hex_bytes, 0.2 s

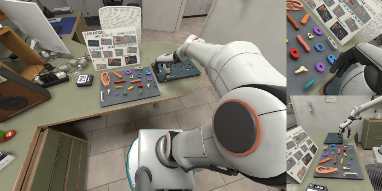R 128 493 511, 2 100 0, -57 1 82, 68, tips 21 21 177, 33 111 178, 9 110 178, -14 57 94, -30 55 85. Camera 602, 0 83 56, 100 0 0

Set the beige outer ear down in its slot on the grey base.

9BD9BC7F781380B6568238008108008007F8800800800800800800800800800800
